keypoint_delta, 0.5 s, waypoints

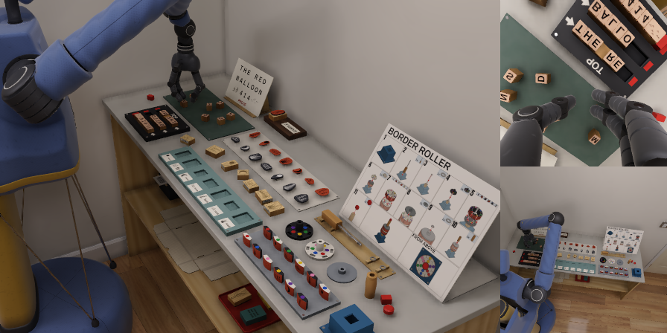R -240 995 2149, -2 100 -3, -92 -1 40, 25, tips 0 -24 177, 15 23 178, -15 23 178. Base. Camera 1065, 0 52 85, 100 0 0

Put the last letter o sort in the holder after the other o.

R614512538486499485524501527t500500500i500500500m500500499 B500500500
